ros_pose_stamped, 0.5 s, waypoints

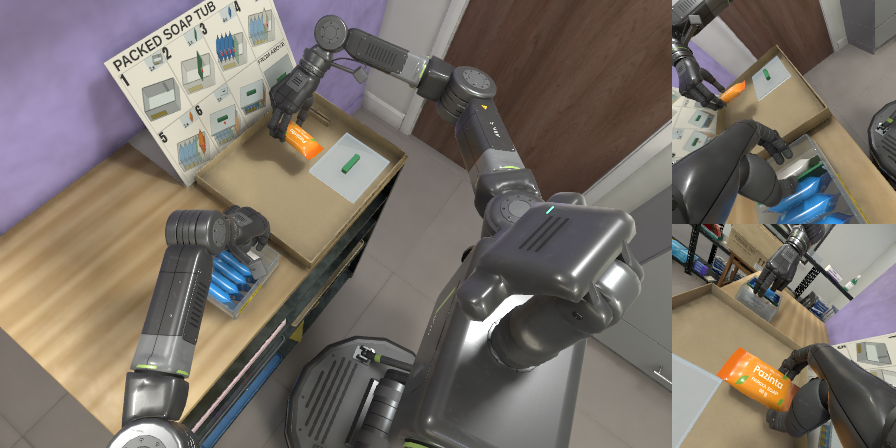R 512 -367 927, 4 15 -99, 26 95 16, 47, tips 15 16 124, 24 78 125, 7 78 125, -10 42 56, -22 42 51. L 442 -69 914, 0 7 -100, 16 98 7, 23, tips 15 -28 124, 23 -66 126, 6 -66 125, -10 -43 56, -22 -42 51. Base. Camera 232 237 1733, 9 -47 -88, -90 -42 13
right_pose: {position: {x: 0.5122, y: -0.3669, z: 0.9267}, orientation: {x: 0.134, y: 0.988, z: 0.079, w: 0.009}}
right_gripper: {position: 0.0469}
right_thumb: {thumb_x: 0.0147, thumb_y: 0.0158, thumb_z: 0.1245}
right_index: {index_x: 0.0235, index_y: 0.0778, index_z: 0.1253}
right_middle: {middle_x: 0.0066, middle_y: 0.0776, middle_z: 0.1250}
right_ring: {ring_x: -0.0099, ring_y: 0.0422, ring_z: 0.0561}
right_little: {little_x: -0.0218, little_y: 0.0417, little_z: 0.0509}
left_pose: {position: {x: 0.4419, y: -0.0686, z: 0.9136}, orientation: {x: -0.080, y: -0.996, z: -0.036, w: 0.001}}
left_gripper: {position: 0.0229}
left_thumb: {thumb_x: 0.0152, thumb_y: -0.0281, thumb_z: 0.1242}
left_index: {index_x: 0.0233, index_y: -0.0660, index_z: 0.1257}
left_middle: {middle_x: 0.0059, middle_y: -0.0658, middle_z: 0.1252}
left_ring: {ring_x: -0.0100, ring_y: -0.0426, ring_z: 0.0558}
left_little: {little_x: -0.0218, little_y: -0.0417, little_z: 0.0507}
base: {forward: 0.0000, left: 0.0000, turn_left: 0.000}

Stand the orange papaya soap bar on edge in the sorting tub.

right_pose: {position: {x: 0.5007, y: -0.2777, z: 0.9458}, orientation: {x: 0.124, y: 0.981, z: 0.151, w: 0.017}}
right_gripper: {position: 0.0322}
right_thumb: {thumb_x: 0.0159, thumb_y: 0.0335, thumb_z: 0.1215}
right_index: {index_x: 0.0227, index_y: 0.0685, index_z: 0.1242}
right_middle: {middle_x: 0.0061, middle_y: 0.0682, middle_z: 0.1230}
right_ring: {ring_x: -0.0104, ring_y: 0.0417, ring_z: 0.0566}
right_little: {little_x: -0.0214, little_y: 0.0417, little_z: 0.0508}
left_pose: {position: {x: 0.4423, y: -0.0598, z: 0.9553}, orientation: {x: -0.089, y: -0.993, z: 0.078, w: 0.010}}
left_gripper: {position: 0.0312}
left_thumb: {thumb_x: 0.0152, thumb_y: -0.0231, thumb_z: 0.1241}
left_index: {index_x: 0.0233, index_y: -0.0695, index_z: 0.1257}
left_middle: {middle_x: 0.0059, middle_y: -0.0694, middle_z: 0.1252}
left_ring: {ring_x: -0.0100, ring_y: -0.0406, ring_z: 0.0633}
left_little: {little_x: -0.0219, little_y: -0.0399, little_z: 0.0558}
base: {forward: 0.0001, left: 0.0000, turn_left: 0.000}
